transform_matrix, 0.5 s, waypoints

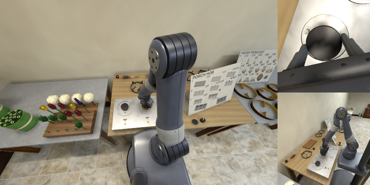R 383 53 111, 15 -14 -98, -70 -71 0, 79. Base. Camera 14 148 778, 59 -5 -81, -9 -100 0
matrix: 0.697 -0.702 0.148 0.383 -0.688 -0.712 -0.142 0.053 0.205 -0.003 -0.979 0.111; gripper: 0.079
base: 0.000 0.000 0.000

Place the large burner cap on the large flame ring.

matrix: 0.697 -0.702 0.148 0.383 -0.688 -0.712 -0.141 0.054 0.204 -0.003 -0.979 0.096; gripper: 0.069
